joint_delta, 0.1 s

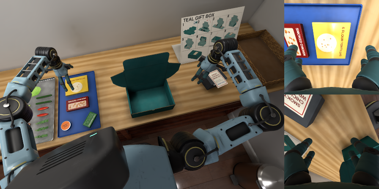R joints 118 89 -113 90 -83 90 43, 430 -505 1022, 9 11 -99, -76 66 1, 90, tips 18 -53 131, 19 52 131, -19 53 131, -19 -53 131. L joints 96 23 -113 44 -72 80 19, 629 245 962, 0 1 -100, 100 0 0, 112, tips 19 82 121, 19 -82 121, -19 -82 121, -19 82 121. Torso joints 721. Base. Camera 83 -100 1681, 41 -8 -91, -24 -97 -2

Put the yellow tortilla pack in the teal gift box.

R499500499500500499500501t500500500i500500500m500500500r500500500 L495499499499499495500500t500500500i500499500m500499499r500500499 B500500500
